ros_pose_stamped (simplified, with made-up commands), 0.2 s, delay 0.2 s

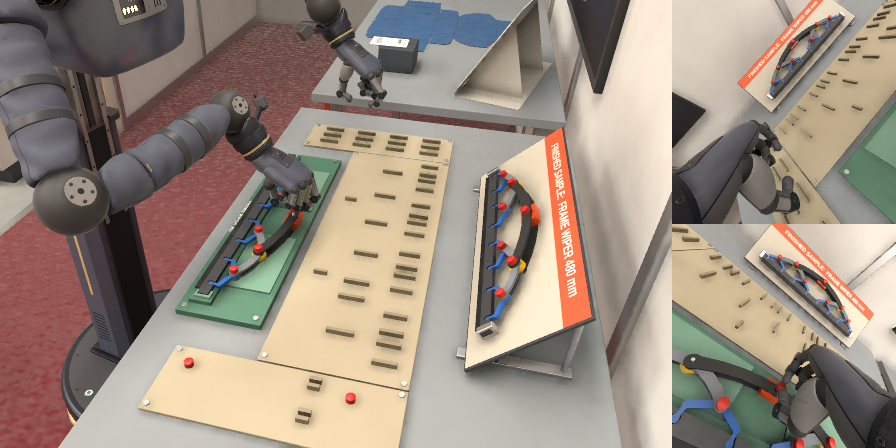R 412 0 40, 0 0 -100, 98 20 0, 2, tips 18 34 106, 19 58 108, 7 45 63, -10 43 56, -22 42 51. L 405 320 125, 0 0 -100, -100 9 0, 25, tips 16 -20 106, 16 -75 108, 7 -44 74, -10 -40 65, -21 -39 59. Camera 865 -791 658, -34 74 -58, 90 43 2
right_pose: {position: {x: 0.4118, y: -0.0005, z: 0.0404}, orientation: {x: -0.633, y: -0.774, z: 0.000, w: 0.000}}
right_gripper: {position: 0.0024}
right_thumb: {thumb_x: 0.0180, thumb_y: 0.0338, thumb_z: 0.1062}
right_index: {index_x: 0.0188, index_y: 0.0575, index_z: 0.1080}
right_middle: {middle_x: 0.0066, middle_y: 0.0449, middle_z: 0.0628}
right_ring: {ring_x: -0.0105, ring_y: 0.0425, ring_z: 0.0559}
right_little: {little_x: -0.0221, little_y: 0.0422, little_z: 0.0506}
left_pose: {position: {x: 0.4055, y: 0.3196, z: 0.1246}, orientation: {x: -0.673, y: 0.740, z: -0.001, w: 0.002}}
left_gripper: {position: 0.0247}
left_thumb: {thumb_x: 0.0162, thumb_y: -0.0195, thumb_z: 0.1065}
left_index: {index_x: 0.0163, index_y: -0.0746, index_z: 0.1077}
left_middle: {middle_x: 0.0066, middle_y: -0.0438, middle_z: 0.0738}
left_ring: {ring_x: -0.0098, ring_y: -0.0404, ring_z: 0.0655}
left_little: {little_x: -0.0215, little_y: -0.0390, little_z: 0.0592}

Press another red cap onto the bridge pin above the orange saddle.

right_pose: {position: {x: 0.4127, y: -0.0019, z: 0.0360}, orientation: {x: -0.633, y: -0.774, z: 0.004, w: 0.002}}
right_gripper: {position: 0.0000}
right_thumb: {thumb_x: 0.0187, thumb_y: 0.0399, thumb_z: 0.1030}
right_index: {index_x: 0.0199, index_y: 0.0508, index_z: 0.1045}
right_middle: {middle_x: 0.0066, middle_y: 0.0449, middle_z: 0.0627}
right_ring: {ring_x: -0.0107, ring_y: 0.0428, ring_z: 0.0558}
right_little: {little_x: -0.0217, little_y: 0.0422, little_z: 0.0505}
left_pose: {position: {x: 0.4054, y: 0.3198, z: 0.1245}, orientation: {x: -0.673, y: 0.740, z: -0.001, w: 0.002}}
left_gripper: {position: 0.0253}
left_thumb: {thumb_x: 0.0170, thumb_y: -0.0194, thumb_z: 0.1063}
left_index: {index_x: 0.0169, index_y: -0.0741, index_z: 0.1074}
left_middle: {middle_x: 0.0066, middle_y: -0.0438, middle_z: 0.0737}
left_ring: {ring_x: -0.0099, ring_y: -0.0409, ring_z: 0.0651}
left_little: {little_x: -0.0210, little_y: -0.0392, little_z: 0.0587}
